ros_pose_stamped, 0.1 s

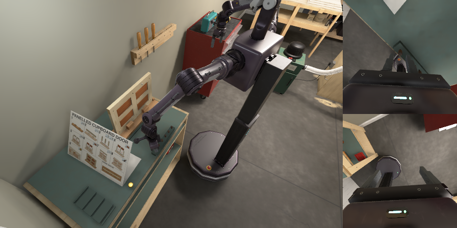R 430 -275 330, 0 0 -100, 0 -100 0, 110. L 164 645 76, -7 -12 -99, 86 -51 0, 33. Base. Camera -257 997 1050, 43 -48 -76, -71 -70 5
right_pose: {position: {x: 0.4301, y: -0.2755, z: 0.3303}, orientation: {x: 1.000, y: 0.000, z: -0.001, w: 0.000}}
right_gripper: {position: 0.1100}
left_pose: {position: {x: 0.1637, y: 0.6451, z: 0.0759}, orientation: {x: 0.865, y: 0.496, z: -0.062, w: 0.035}}
left_gripper: {position: 0.0328}
base: {forward: 0.0000, left: 0.0000, turn_left: 0.000}

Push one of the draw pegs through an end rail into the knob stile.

right_pose: {position: {x: 0.4301, y: -0.2753, z: 0.3303}, orientation: {x: 1.000, y: 0.000, z: -0.001, w: 0.000}}
left_pose: {position: {x: 0.1642, y: 0.6456, z: 0.0608}, orientation: {x: 0.866, y: 0.496, z: -0.061, w: 0.034}}
base: {forward: -0.0001, left: 0.0000, turn_left: 0.000}
